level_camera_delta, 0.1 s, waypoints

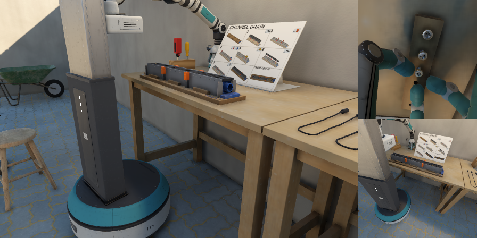R 267 217 1673, -1 100 0, 96 1 -27, 22, tips 0 -19 132, 111 -36 131, 11 16 133, -11 15 133, -113 -36 129. Base. Camera 1100, 0 34 94, 100 1 0

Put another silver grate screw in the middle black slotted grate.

R500507500500501499499t500500500i502499498m500500500r500500500l500500500 B500500500
